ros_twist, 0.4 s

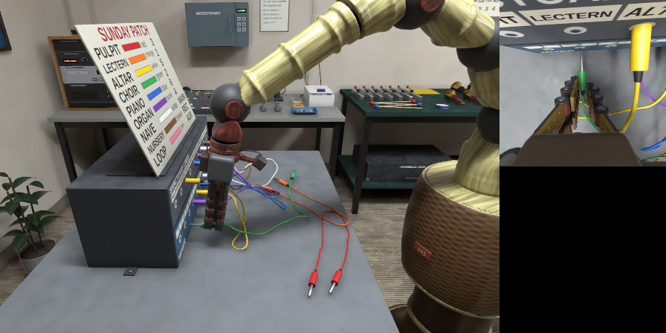R 788 -73 65, 16 -5 -99, -34 -94 0, 12. Base. Camera 894 553 494, -27 -87 -42, -95 30 -1

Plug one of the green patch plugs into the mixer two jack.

twist: {linear: {x: 0.014, y: -0.001, z: 0.001}, angular: {x: -0.02, y: -0.01, z: 0.07}}
gripper: {position: 0.000}
cmd_vel: {linear: {x: 0.000, y: 0.000}, angular: {z: 0.000}}
